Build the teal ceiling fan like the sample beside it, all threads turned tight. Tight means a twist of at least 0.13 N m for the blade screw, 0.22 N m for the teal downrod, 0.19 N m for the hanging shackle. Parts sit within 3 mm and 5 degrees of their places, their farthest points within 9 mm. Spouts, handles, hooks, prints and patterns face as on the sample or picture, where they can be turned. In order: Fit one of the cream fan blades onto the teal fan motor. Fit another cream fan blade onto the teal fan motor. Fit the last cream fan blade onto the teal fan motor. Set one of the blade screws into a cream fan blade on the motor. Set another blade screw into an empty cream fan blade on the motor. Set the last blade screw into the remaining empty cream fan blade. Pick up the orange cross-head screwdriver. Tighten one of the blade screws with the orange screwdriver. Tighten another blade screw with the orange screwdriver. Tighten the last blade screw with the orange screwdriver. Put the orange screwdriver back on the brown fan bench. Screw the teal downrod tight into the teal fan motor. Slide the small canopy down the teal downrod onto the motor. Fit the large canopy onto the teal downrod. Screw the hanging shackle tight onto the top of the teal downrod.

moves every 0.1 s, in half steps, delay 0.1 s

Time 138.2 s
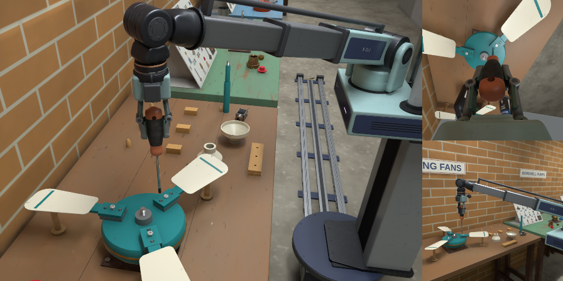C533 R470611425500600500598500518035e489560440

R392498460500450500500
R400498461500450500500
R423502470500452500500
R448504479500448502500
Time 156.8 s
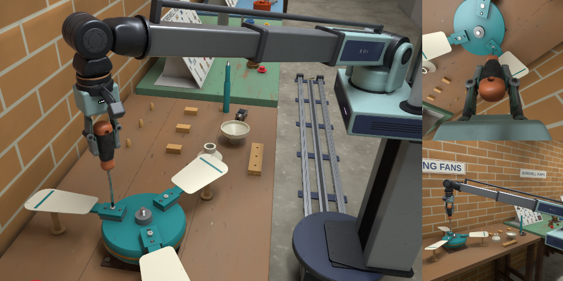C533 R447613414500600500429500430035e467561429

R499498504500358500500
R499500504500358500500
R497500506500360500500
R498500504500360500500
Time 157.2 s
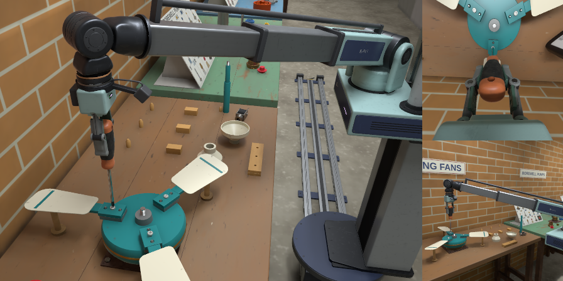C533 R447613415500600500504500400035e467561430

R498500504500358500500
R496500501500358500500
R496500501500358500500
R496500501500358500500
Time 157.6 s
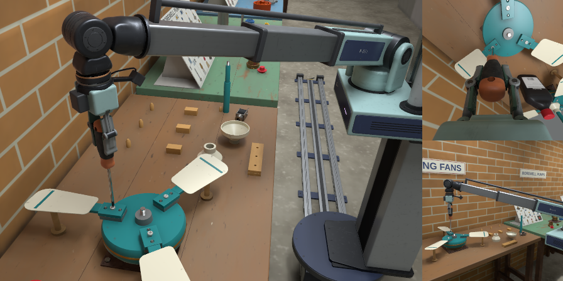C533 R446613416500600500577500436035e466561430

R496500499500358500500
R496498499500358500500
R496498498500358500500
R496498498500358500500
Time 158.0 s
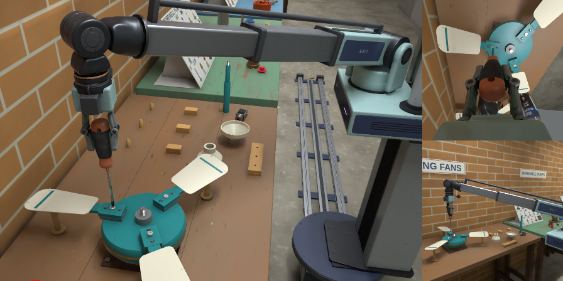C533 R446613416500600500599500514035e465561430

R497500496500364500500
R499506496500388500500
R498512498500422500500
R500510500500474500500
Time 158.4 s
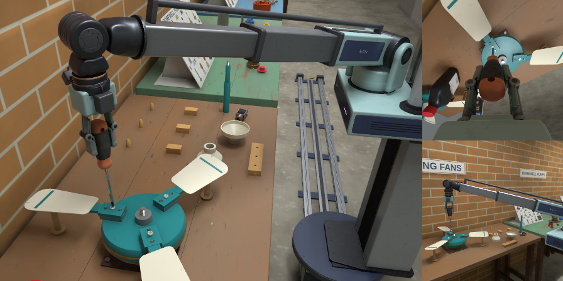C533 R445613415500600500563500577035e465561429

R502506502500520500500
R502504502500570500500
R502504502500606500500
R502504502500630498500
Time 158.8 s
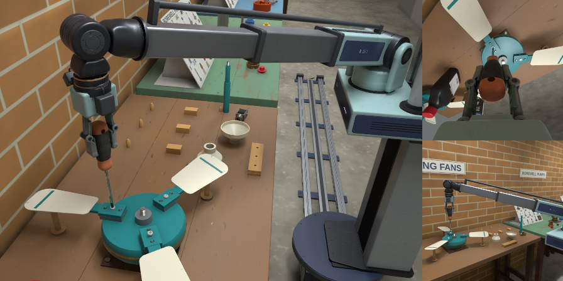C533 R445614415500600500574500567035e465562430

R504504502500640498500
R504504502500642498500
R506504503500642500500
R506504501500642498500
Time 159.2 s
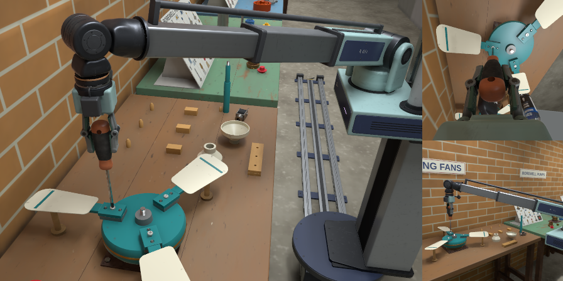C533 R446614416500600500600500494035e466562430

R504504501500644498500
R504504499500644498500
R504504499500642498500
R504504497500642498500
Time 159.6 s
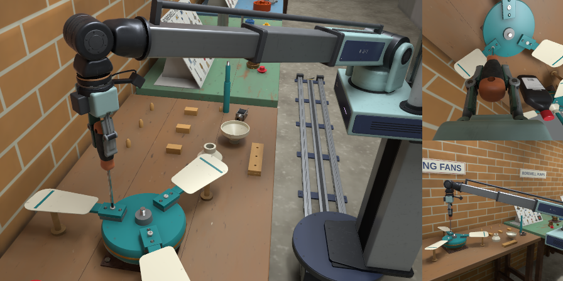C533 R447614416499600500563500422035e466562430

R502504496500642498500
R502504496500644498500
R502504496500642498500
R501504496500642498500
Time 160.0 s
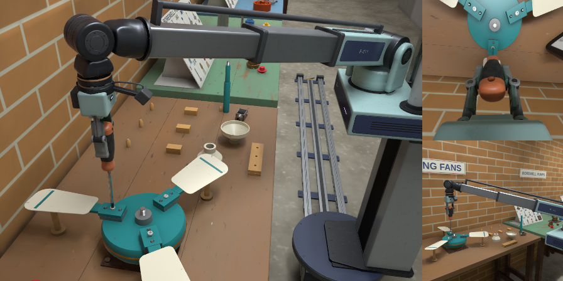C533 R447614415499600500485500401035e467562430

R501504494500642498500
R499504494500644498500
R499504496500644498500
R499504496500642498500
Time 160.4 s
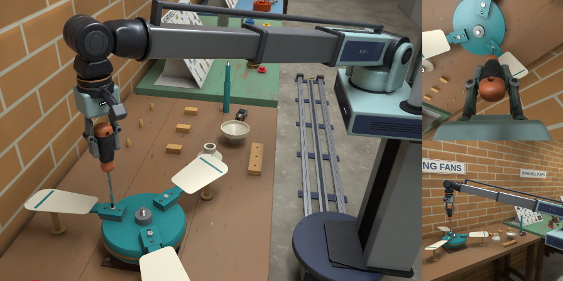C533 R447614414500600500417500444035e467562429

R496504498500642498500
R496504498500642498500
R496504498500638500500
R498504500500616500500
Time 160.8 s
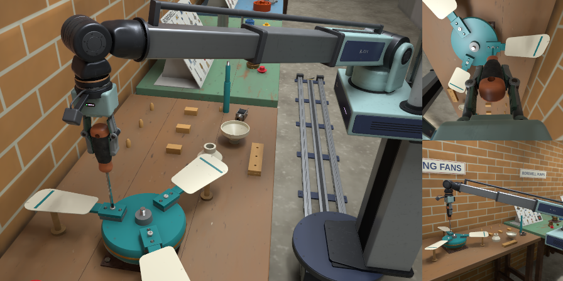C533 R446614414500600500403500523035e466562429

R498504500500586500500
R500504500500550498500
R500504500500524498500
hold
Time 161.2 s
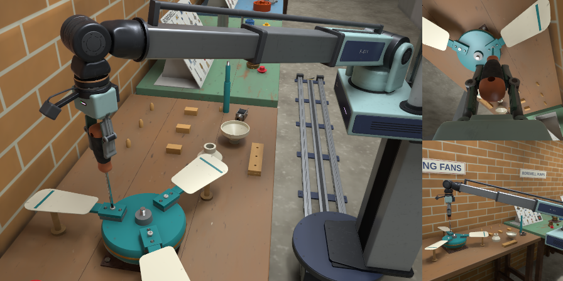C533 R446614414500600500423500564035e466562429

hold
hold
R500496498500486498500
R502492498500464498500
R502490498500426500500
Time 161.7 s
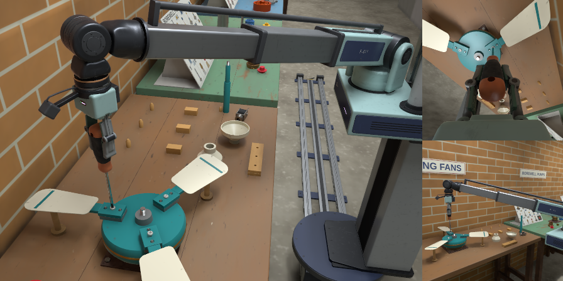C533 R446614414500600500423500564035e466562429

R504492499500392500500
R504496501500370500500
R504500501500362500500
R504500502500360500500
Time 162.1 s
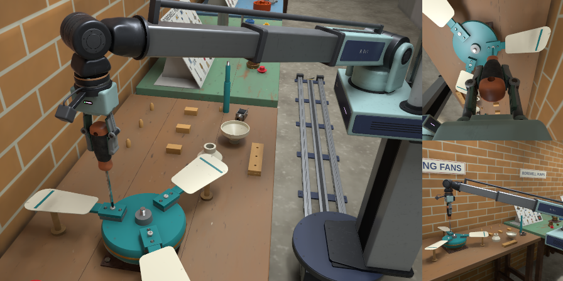C533 R446613414500600500401500516035e466561428

R503500504500360500500
R503500504500358500500
R503500504500358500500
R501500504500358500500
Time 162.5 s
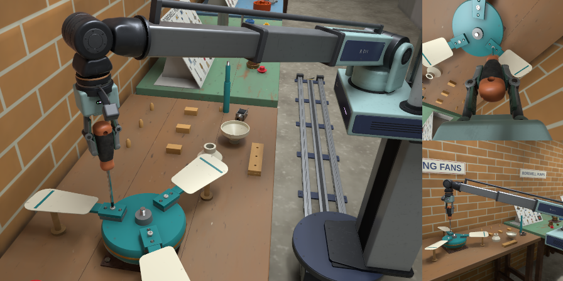C533 R447613414500600500422500438035e467561429

R499500504500358500500
R498500504500358500500
R498500504500358500500
R498498504500360500500
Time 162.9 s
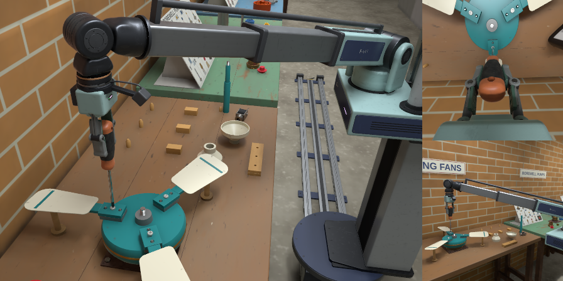C533 R447613415500600500494500400035e467561430

R498498504500360500500
R498498504500358500500
R496500503500358500500
R496500501500358500500
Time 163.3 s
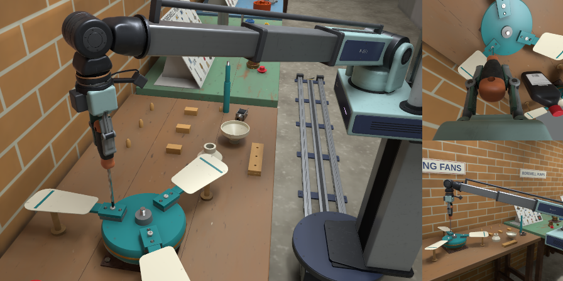C533 R447613416500600500569500428035e466561430

R494500499500358500500
R496500498500358500500
R496500498500358500500
R496500498500358502500
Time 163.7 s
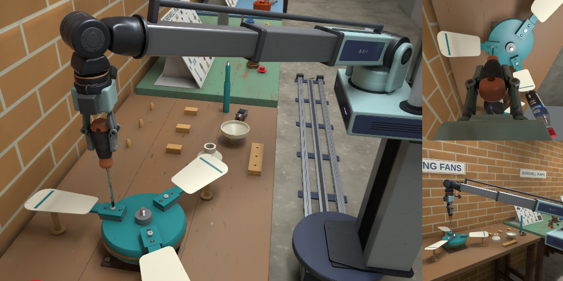C533 R446613416500600500600500504035e465561430

R496500498500364502500
R498504498500388500500
R500510498500422500500
R500510498500474500500
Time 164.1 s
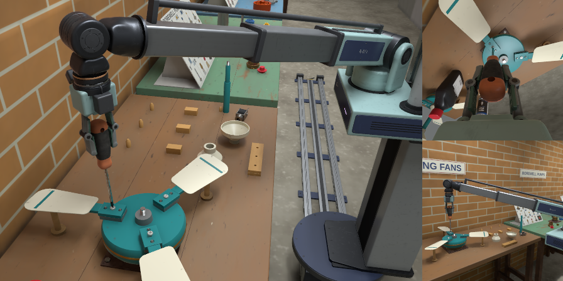C533 R445613415500600500568500573035e465561430

R500506500500520500500
R502504502500570500500
R501504504500606498500
R503504504500630500500
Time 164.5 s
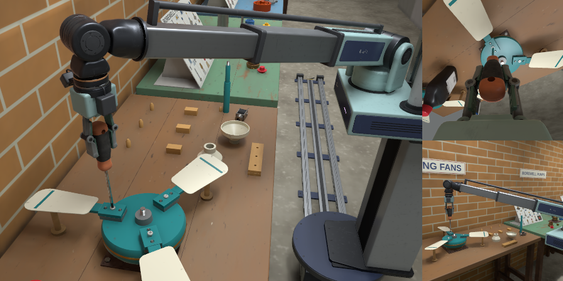C533 R445614415500600500569500573035e465562430

R504504502500640498500
R504504502500642498500
R504504501500642498500
R504504501500642498500
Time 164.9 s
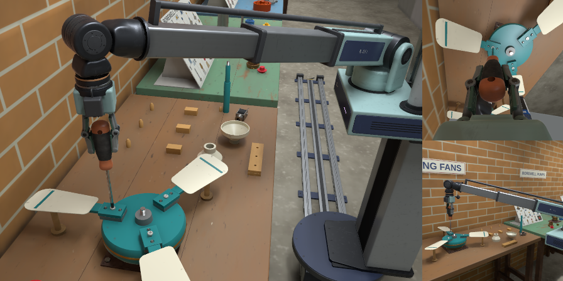C533 R446614416499600500600501504035e466562430

R504504499500642498500
R504504499500642498500
R504504499500642498500
R504504497500642498500
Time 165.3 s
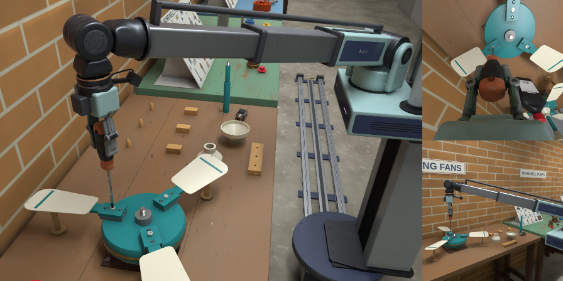C533 R446614416500600500571500429035e466562430

R504504497500642498500
R502504496500642498500
R502504496500642498500
R501504496500642498500
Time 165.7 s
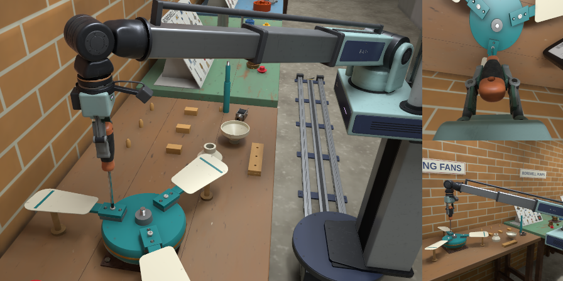C533 R447614415499600500496500400035e467562430

R501504494500642498500
R499504494500642498500
R499504496500642498500
R499504496500642498500
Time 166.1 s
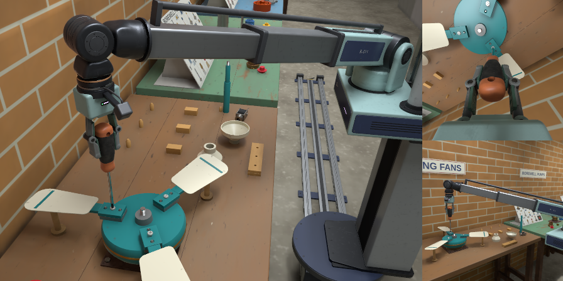C533 R447614414500600500424500435035e467562429

R496504498500644498500
R496504498500644498500
R496504499500638498500
R498504500500614500500
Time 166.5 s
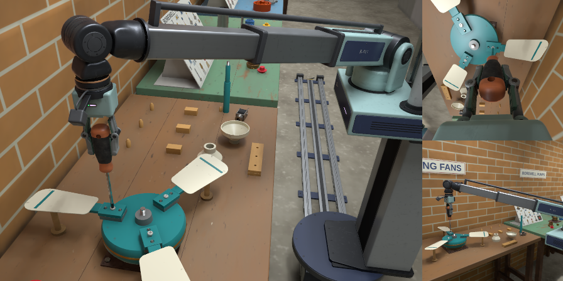C533 R446614414500600500401500513035e466562429

R498502500500584500500
R500502500500550500500
hold
R500502500500510498500
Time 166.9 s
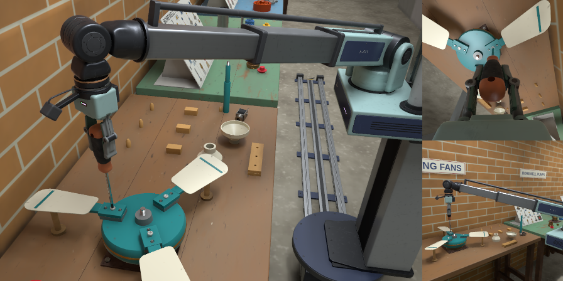C533 R446614414499600500422500563035e466562429

hold
hold
hold
R502496498500484500500
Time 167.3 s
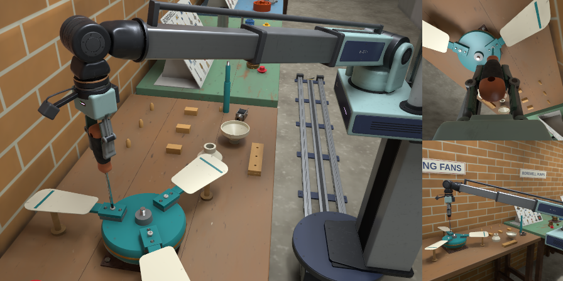C533 R446614414500600500425500566035e465562429

R502492498500462500500
R502490498500424500500
R504492499500392498500
R504498501500370498500
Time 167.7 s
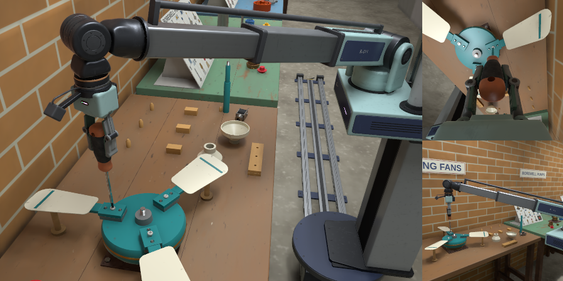C533 R446613414500600500410500543035e466562428

R504500501500362500500
R504500502500360500500
R503498504500360500500
R503498504500358500500
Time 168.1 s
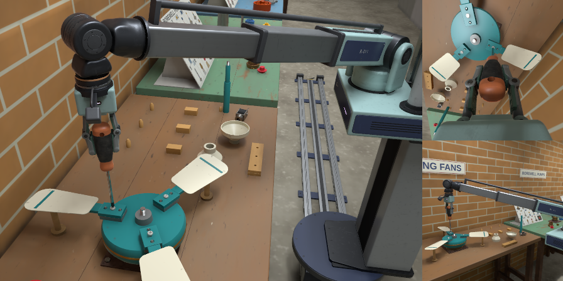C533 R447613414500600500406500465035e466561429

R501500504500358500500
R501500504500358500500
R499500504500358500500
R499500506500358500500
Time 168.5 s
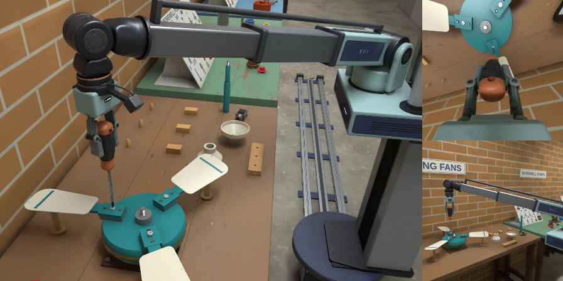C533 R447613415500600500463500407035e467561429

R499500506500358500500
R498500504500360500500
R496500503500360500500
R496500501500358500500
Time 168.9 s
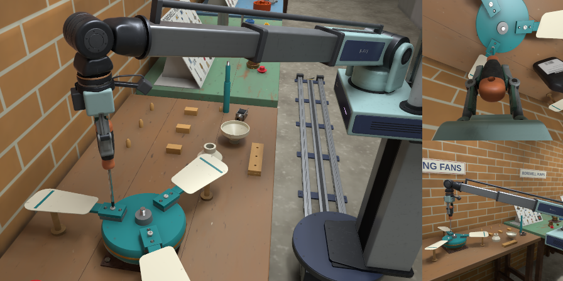C533 R447613416500600500544500410035e467561430

R496500501500358500500
R496498501500358500500
R496498499500358500500
R496498499500358500500
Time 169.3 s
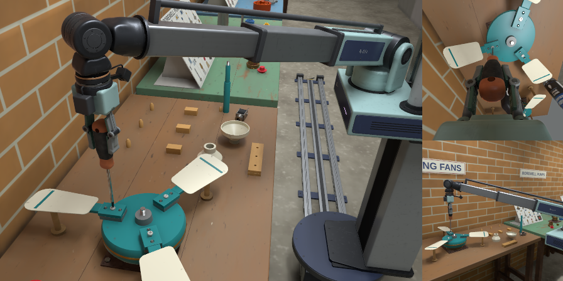C533 R446613416500600500596500472035e466561430

R496500498500358500500
R496500498500358500500
R496502498500364500500
R498506498500388500500
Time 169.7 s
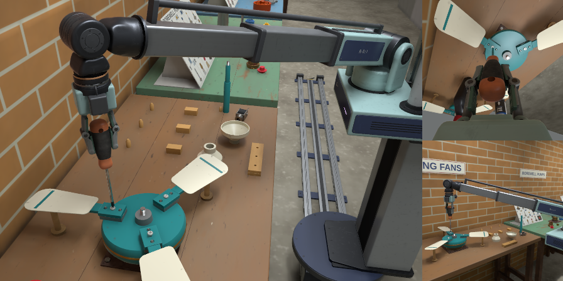C533 R445613415500600500585500553035e465561430

R498510498500422500500
R500508498500468500500
R502506500500510500500
R502502502500550500500
